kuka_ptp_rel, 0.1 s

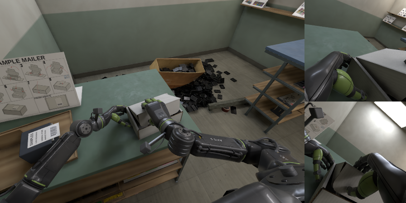R joints 22 46 -53 137 -22 -69 68, 454 -134 984, 63 8 -78, 77 8 63, 49, tips 14 14 125, 21 78 126, 4 78 125, -13 79 121, -27 80 109. L joints 39 21 -52 82 70 -33 36, 533 -61 900, -16 -82 -55, -98 21 -2, 88, tips 15 5 125, 21 -98 125, 4 -99 125, -13 -99 122, -27 -96 107. Torso joints 459. Base. Head -20 45. Camera 98 -28 1431, 66 -24 -71, -34 -94 0

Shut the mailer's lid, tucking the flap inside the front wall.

R: PTP_REL {A1 -0.16, A2 0.14, A3 -0.03, A4 -0.16, A5 -0.22, A6 0.25, A7 0.28}
R: GRIP(45.6)
R: SET_thumb({thumb_x -0.3, thumb_y 1.2, thumb_z 0.0})
R: SET_middle({middle_x -1.0, middle_y -0.7, middle_z -0.4})
L: PTP_REL {A1 0.01, A2 -0.01, A3 0.00, A4 -0.04, A5 0.05, A6 0.00, A7 -0.05}
L: GRIP(86.9)
